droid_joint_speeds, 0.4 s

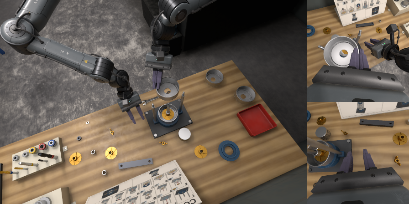R joints 81 46 -108 102 -35 -38 -55, 601 -205 94, 64 6 -76, 10 -100 0, 33. L joints 85 16 -85 98 -64 -32 -52, 556 -84 247, 53 -36 -77, -56 -83 0, 5. Torso joints 456. Base. Camera 884 -183 821, -42 9 -90, 36 93 -7

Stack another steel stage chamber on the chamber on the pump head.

[-0.09, 0.17, 0.02, -0.41, 0.16, 0.22, -0.13, 0.65, -0.02, -0.13, -0.04, -0.40, 0.20, 0.11, -0.31, 1.00, 0.000, 0.000, 0.000, 0.000]
